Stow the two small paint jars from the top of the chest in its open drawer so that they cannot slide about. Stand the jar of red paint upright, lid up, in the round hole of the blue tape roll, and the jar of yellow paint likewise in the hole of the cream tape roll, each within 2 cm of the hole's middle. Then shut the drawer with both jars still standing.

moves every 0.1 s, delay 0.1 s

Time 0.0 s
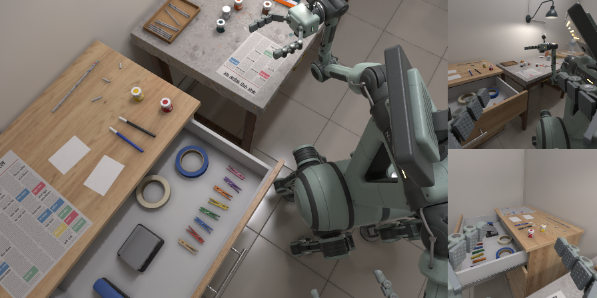C568 R529678400413507451453519586116e599757434 L563672248473507596593475528116e627738197

hold
R500497500 L500497500
R500491500e500491500 L500491500e500491500
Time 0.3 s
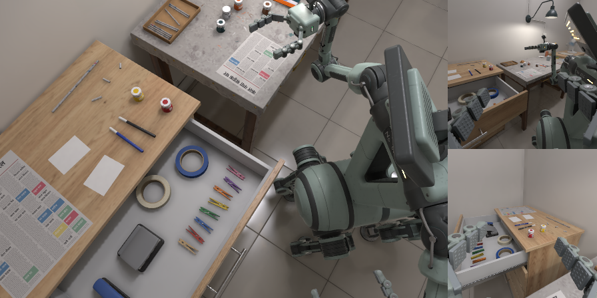C568 R529677400413507451453519586116e599756435 L563671248473507596593475528116e626737197

R500483500e500483499 L500483500e500482500
R500476500e499477501 L500476500e500477499
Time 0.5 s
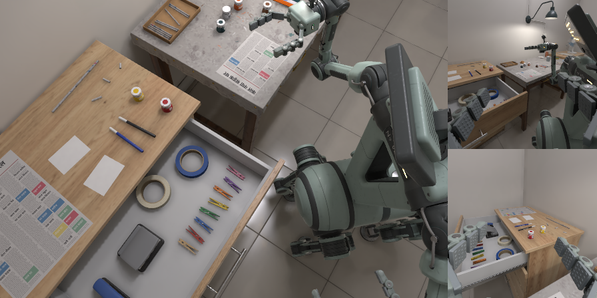C568 R529673400413507451453519586116e599753435 L563667248473507596593475528116e626734197

R500475500e498475504 L500475500e499476498
R500478500e499477502 L500477500e499478499
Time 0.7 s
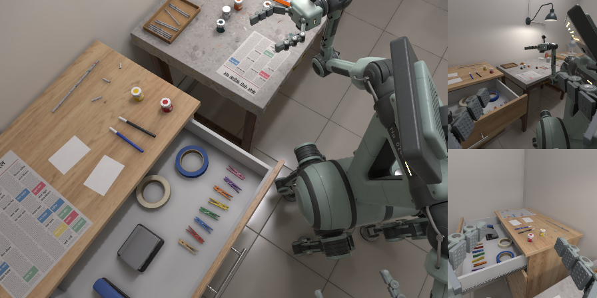C568 R529668400413507451453519586116e598747436 L563662248473507596593475528116e626728196

R500480500e500480500 L500480500e500480500
R500481500e501481499 L500481500e500481501
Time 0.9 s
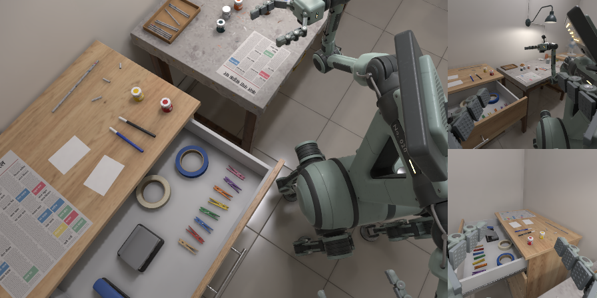C568 R529663400413507451453519586116e598742436 L563657248473507596593475528116e626723196

R500484500e503484496 L500484500e501484502
R500492500e503492494 L500492500e502491503
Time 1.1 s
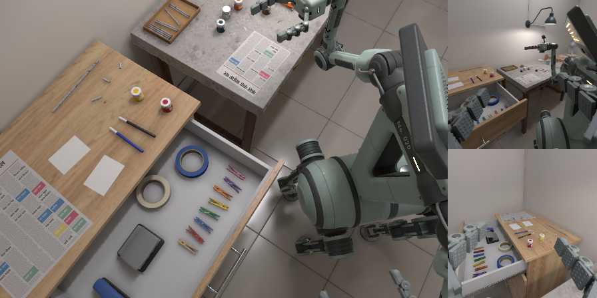C568 R529660400413507451453519586116e599739435 L563653248473507596593475528116e626720197

hold
hold
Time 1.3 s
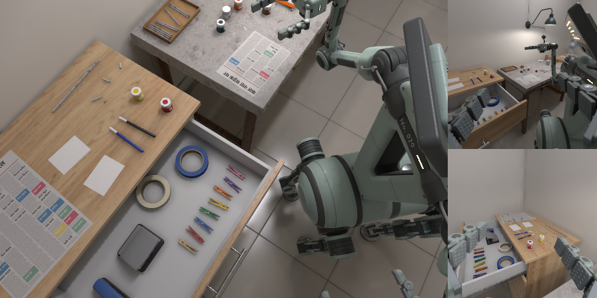C568 R529659400413507451453519586116e599738434 L563653248473507596593475528116e627719197

hold
hold
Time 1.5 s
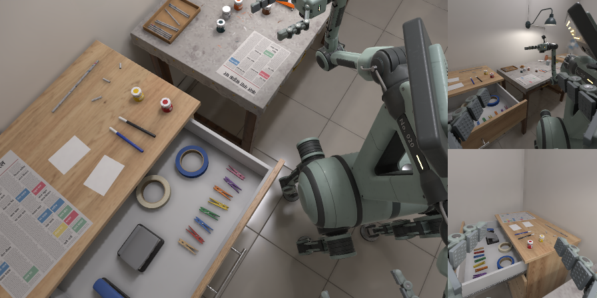C568 R529659400413507451453519586116e599738434 L563653248473507596593475528116e627719197

R492506496501501499460
R481514491502502497460
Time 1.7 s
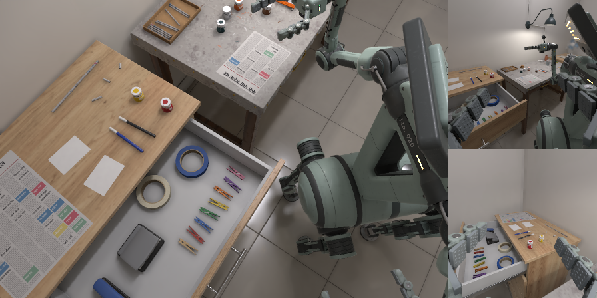C568 R527660399413508452454518587116e599738434 L563653248473507596593475528116e627719197

R471522487503503495460
R464527485504505493500
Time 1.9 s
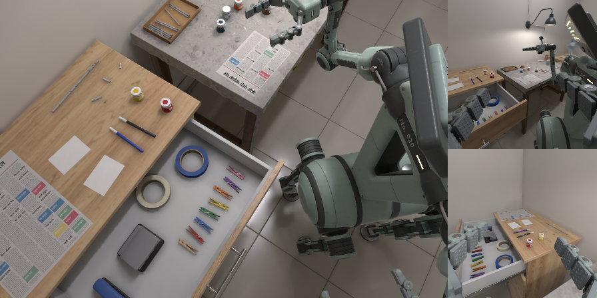C568 R521665396412512454456518588108e600738434 L563653248473507596593475528116e627719197

R461530484505507491460
R460531483506507490466
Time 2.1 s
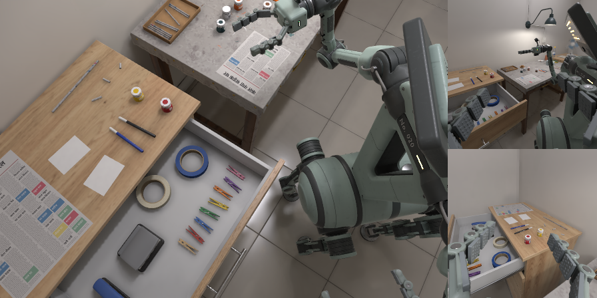C568 R513671393411520459462518591082e600736437 L563653248473507596593475528116e627719197

R460531483506508489500
R460531482507508488500
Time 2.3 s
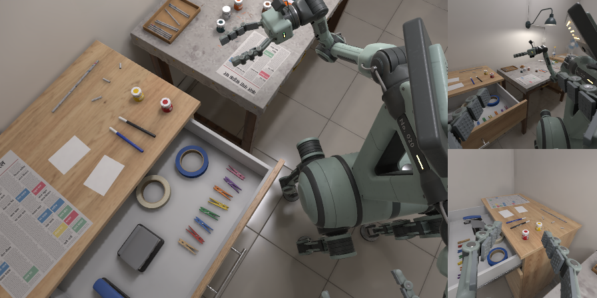C568 R504678389411529465468516593076e596730441 L563653248473507596593475528116e627719197

R460531482507509487500e466462518
R461531483508509487500e459462510
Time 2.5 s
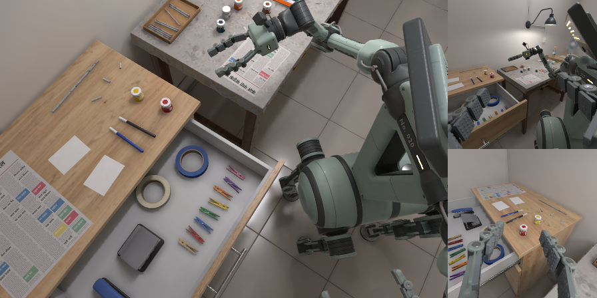C568 R495685385412539472476514596062e589722446 L563653248473507596593475528116e627719197

R462530485508509487500e454470498
R462530486507509487500e450483483
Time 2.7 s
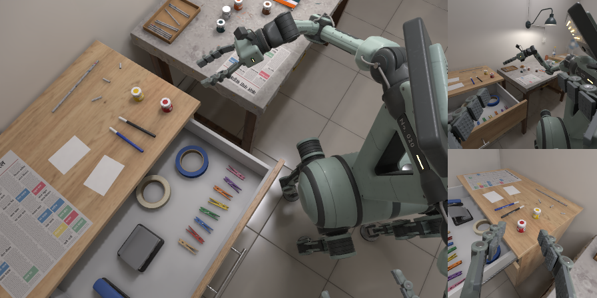C568 R486692381415549481484510598062e579715446 L563653248473507596593475528116e627719197

R464528486507509487500e450495471
R468525486507508488500
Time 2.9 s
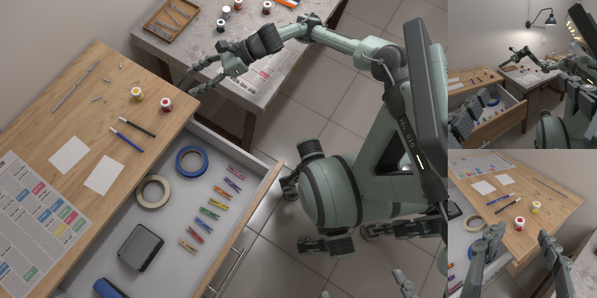C568 R478698379420559490492506599062e568714440 L563653248473507596593475528116e627719197

R476518489506506491500
R484512492504504494500
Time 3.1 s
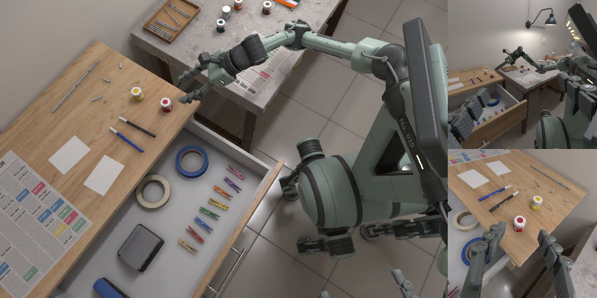C568 R473703376424565497497501600062e560714433 L563653248473507596593475528116e627719197

R492505496
R497501499
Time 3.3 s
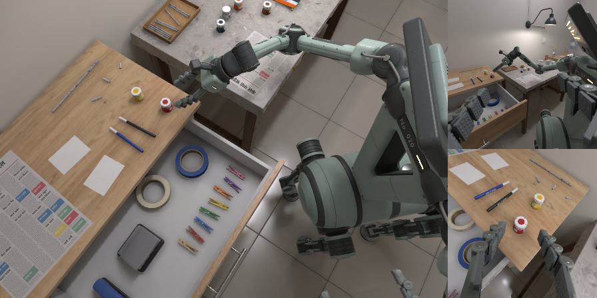C568 R470704375426567499498500600062e558714431 L563653248473507596593475528116e627719197

hold
R500500500
R499501500
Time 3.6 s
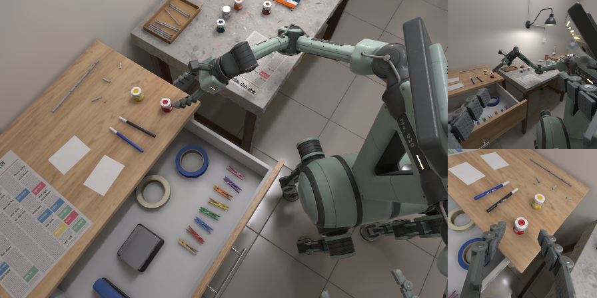C568 R470704375425566499498500600062e558714431 L563653248473507596593475528116e627719197

R493507500500501500500
R486513499
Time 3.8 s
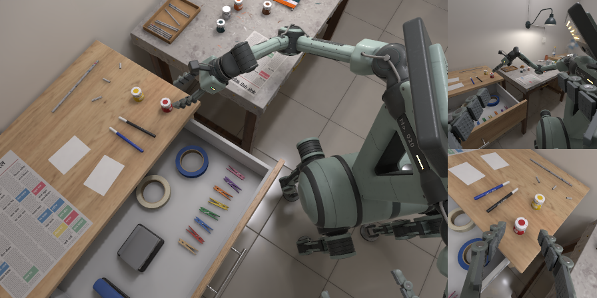C568 R470705375425566499498500600062e558714430 L563653248473507596593475528116e627719197

R482517499 L500500500
R481517499
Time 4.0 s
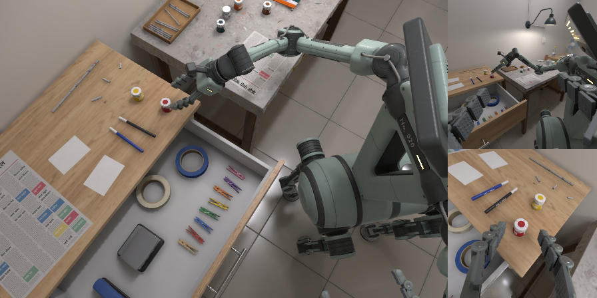C568 R466708375425567499499500600062e557715429 L563653248473507596593475528116e627719197

R483515499
R486512499
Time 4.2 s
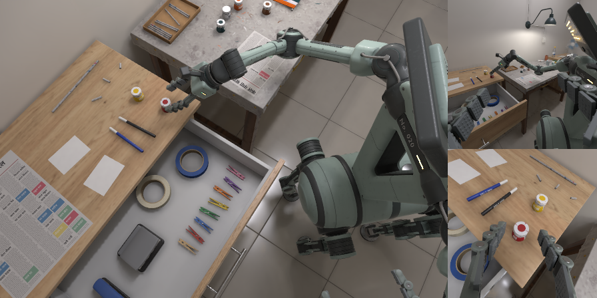C568 R462712375426567499499500600062e557716428 L563653248473507596593475528116e627719197

R493507500
R498503500
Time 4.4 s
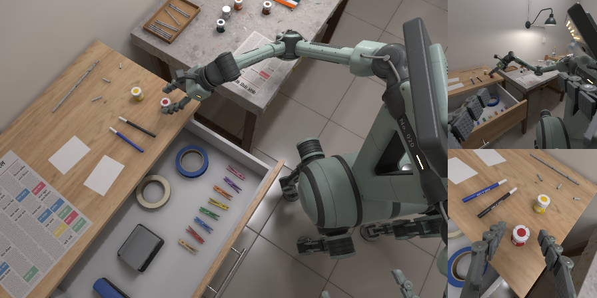C568 R459714375425567499499500600062e557717427 L563653248473507596593475528116e627719197

R500500500
hold
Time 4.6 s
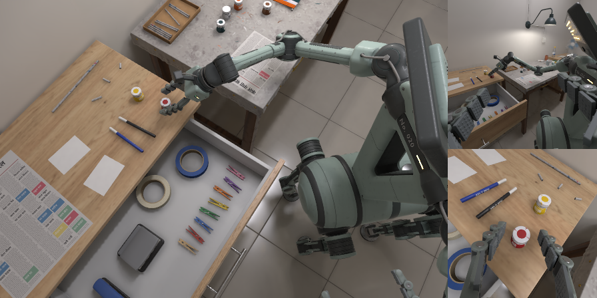C568 R459714375425567499499500600062e557717427 L563653248473507596593475528116e627719197

R500499500500500500464
hold
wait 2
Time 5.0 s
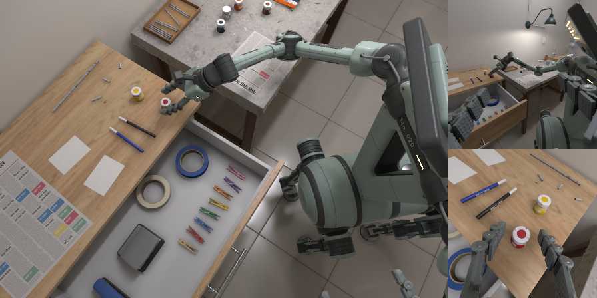C568 R459714375425567499499500600062e557717427 L563653248473507596593475528116e627719197

hold
hold
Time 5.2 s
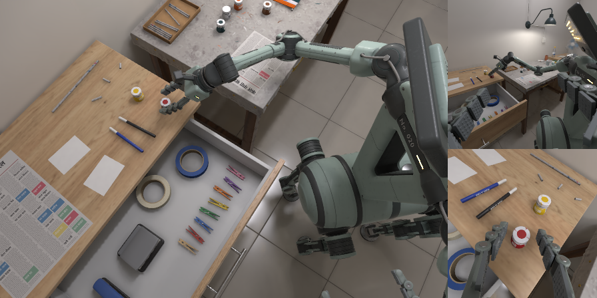C568 R459714375425567499499500600044e557717427 L563653248473507596593475528116e627719197

hold
hold
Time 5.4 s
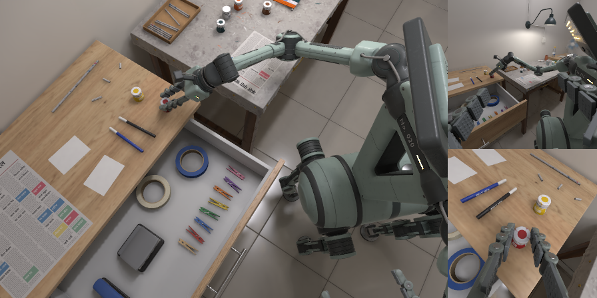C568 R459714375425566499499500600030e557717427 L563653248473507596593475528116e627719197

R501499499
R504490496500500500494
R509480492
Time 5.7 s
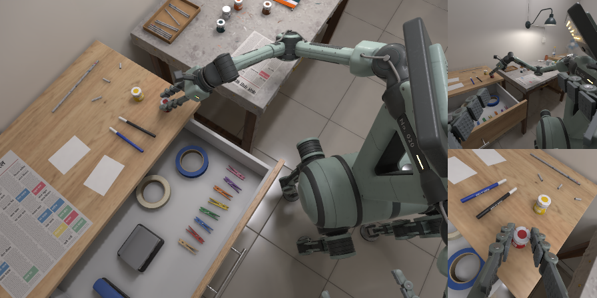C568 R459714374425567499499500600030e556716427 L563653248473507596593475528116e627719197

R515479483500502500500
R521484473500504500500e485487492
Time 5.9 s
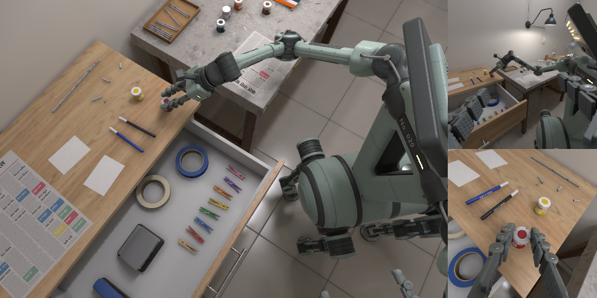C568 R462709372425566500500500600030e554715425 L563653248473507596593475528116e627719197

R526491464500505500500e482480492
R530496460500506500500e480478489
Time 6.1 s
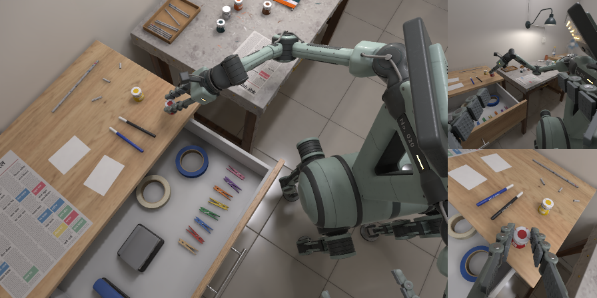C568 R467706365425566503503500600030e550711423 L563653248473507596593475528116e627719197

R531501457500507499500e477477483
R530504457499507499500e476476477
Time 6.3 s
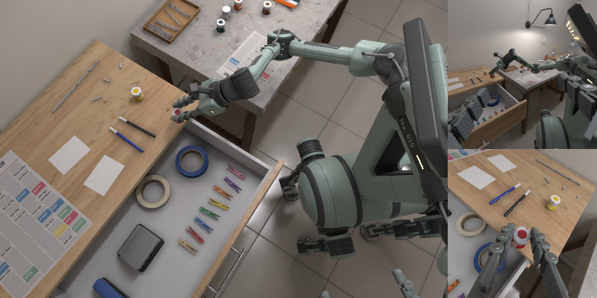C568 R474705356425566506508500600030e545706420 L563653248473507596593475528116e627719197

R525513462499507499500e480480478
R519524469500507499500e484484480
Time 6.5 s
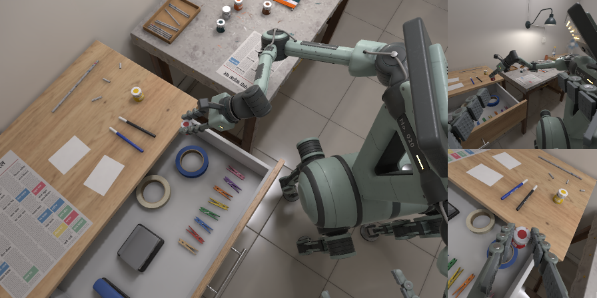C568 R480707347426566510514500599030e540701415 L563653248473507596593475528116e627719197

R510537480500507499500e490488488
R502546489499507500500e494490494
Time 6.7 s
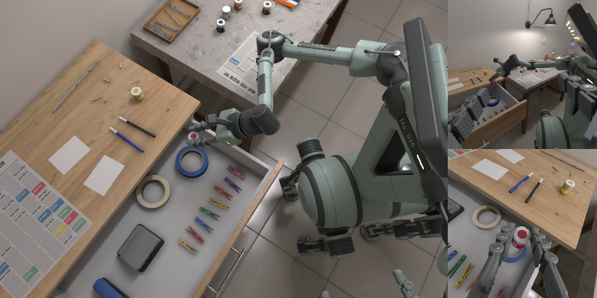C568 R484713340427566515520500598030e538699411 L563653248473507596593475528116e627719197

R497549495499507500500e495489497
R496547498499506499500e495489495
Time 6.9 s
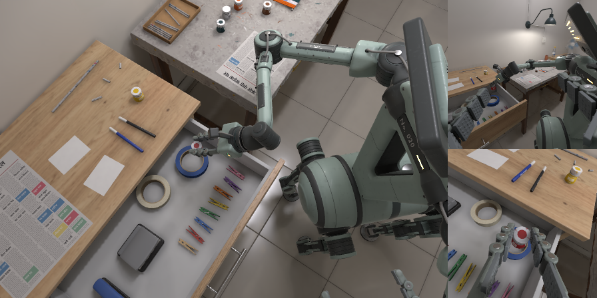C568 R483724339427566519525500597030e536696410 L563653248473507596593475528116e627719197

R497537499500504499500e496492496
R498525500500502499500e497494496
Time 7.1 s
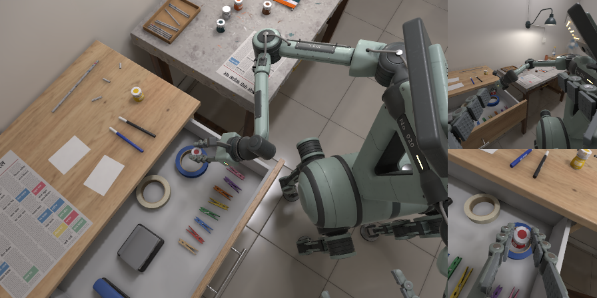C568 R482734339429566522530500595030e535695409 L563653248473507596593475528116e627719197

R499512500499501500500e499497498
hold
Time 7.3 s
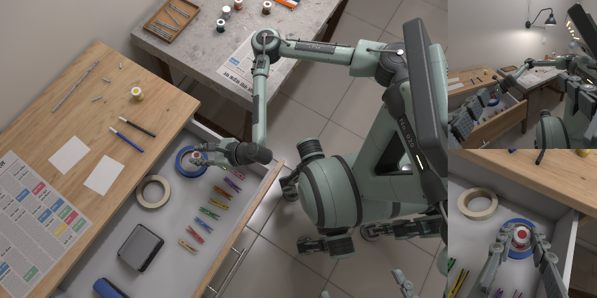C568 R482738339429566523531500595030e535694409 L563653248473507596593475528116e627719197

hold
hold
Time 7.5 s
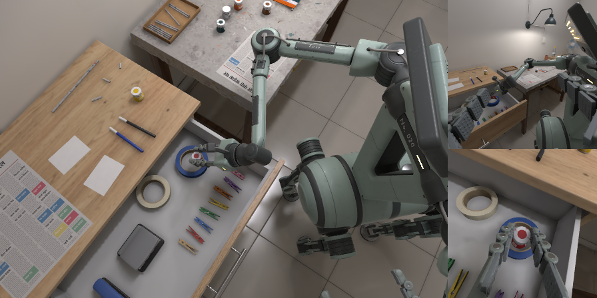C568 R482738339429566523531500595030e535694409 L563653248473507596593475528116e627719197

R495507502e499495500
R489514505e498491500
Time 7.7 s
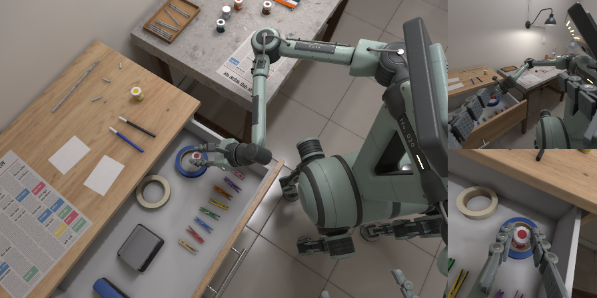C568 R482739339429567523531501595030e535693409 L563653248473507596593475528116e627719197

R488518506
R491518505
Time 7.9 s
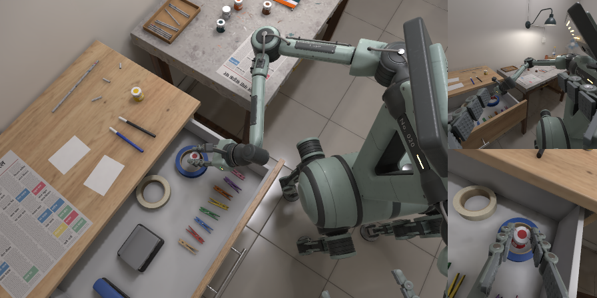C568 R479742340429566523531500595030e535692410 L563653248473507596593475528116e627719197

R495517503
R496515501500500500500
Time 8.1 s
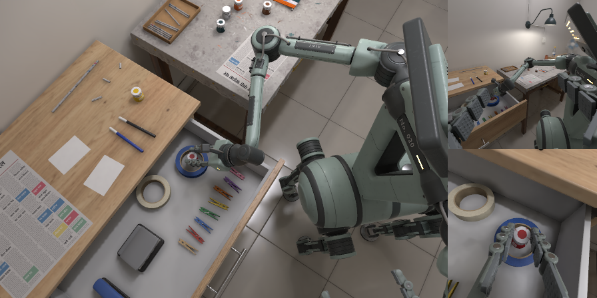C568 R477747341429567523531500595030e535694410 L563653248473507596593475528116e627719197

R499514500
R500512500
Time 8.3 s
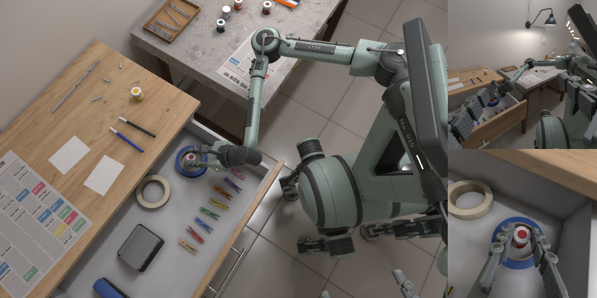C568 R477750341429567523531500595030e536695409 L563653248473507596593475528116e627719197

R500507500
hold
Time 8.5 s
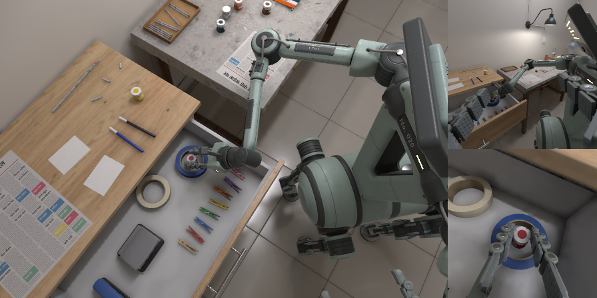C568 R477752341429567523531500595030e536696409 L563653248473507596593475528116e627719197

hold
R500501500500500500516
hold
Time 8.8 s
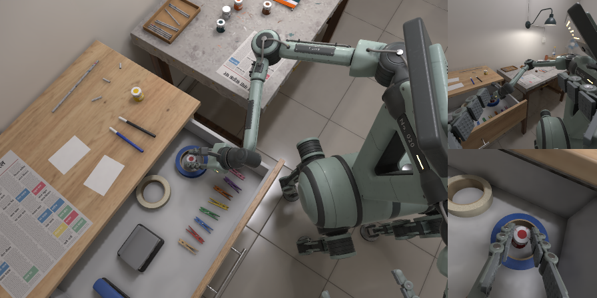C568 R477752341429566523531500595030e536696409 L563653248473507596593475528116e627719197

hold
hold
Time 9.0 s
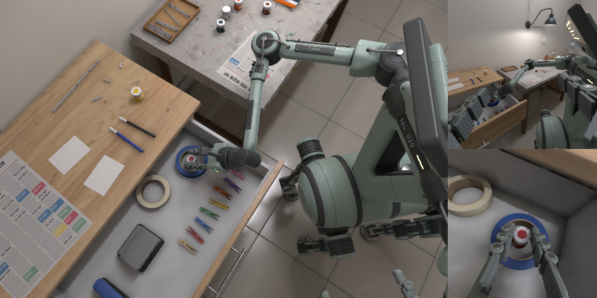C568 R477752341429566523531500595035e536696409 L563653248473507596593475528116e627719197

hold
hold
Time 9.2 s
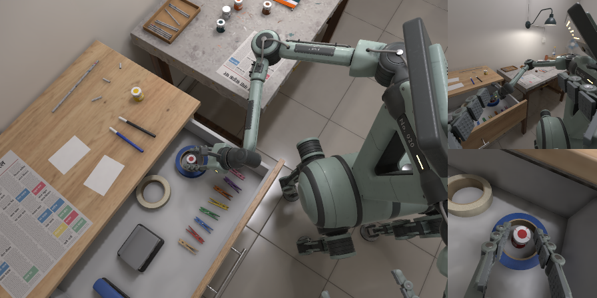C568 R477753341429566523531500595046e536696409 L563653248473507596593475528116e627719197

R502498500
R508490498
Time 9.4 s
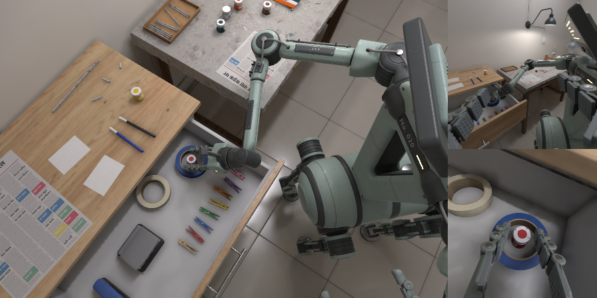C568 R477752341429566523531500595046e536696409 L563653248473507596593475528116e627719197

R514480496
R517470495e495480500
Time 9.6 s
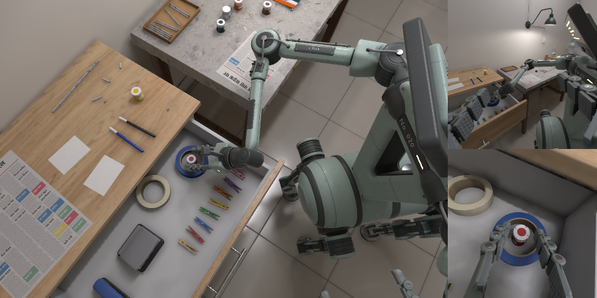C568 R480748340429566523531500595046e536695409 L563653248473507596593475528116e627719197

R518462496500499500500e493468499
R515454499501498500500
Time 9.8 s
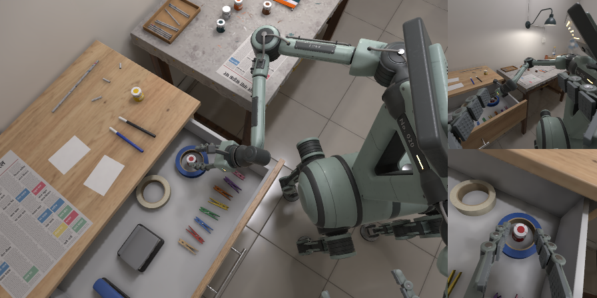C568 R484740339428566522530501595046e534688410 L563653248473507596593475528116e627719197

R510448503501496500500
R505446506500496501500
